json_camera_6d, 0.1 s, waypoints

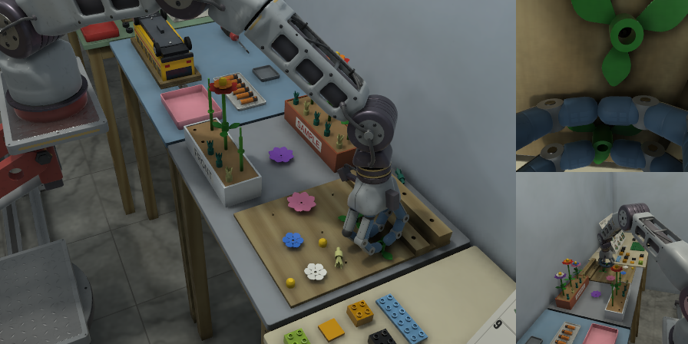R 222 136 965, 13 86 49, 82 -37 44, 0, tips 18 -10 128, 18 5 126, -18 14 130, -18 -13 130. Base. Camera 734, 0 -77 -64
{"arm": {"position": [0.222, 0.136, 0.965], "rotation": [-0.559, -0.343, 0.755, 0.819, -0.369, 0.438], "gripper": 0.000, "thumb": [0.018, -0.010, 0.128], "index": [0.018, 0.005, 0.126], "middle": [-0.018, 0.014, 0.130], "ring": [-0.018, -0.013, 0.130]}, "base": [0.000, 0.000, 0.000]}

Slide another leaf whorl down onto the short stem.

{"arm": {"position": [0.222, 0.130, 0.959], "rotation": [-0.563, -0.342, 0.752, 0.816, -0.373, 0.442], "gripper": 0.003, "thumb": [0.018, -0.012, 0.131], "index": [0.018, 0.011, 0.130], "middle": [-0.018, 0.012, 0.131], "ring": [-0.018, -0.011, 0.131]}, "base": [0.000, 0.000, 0.000]}
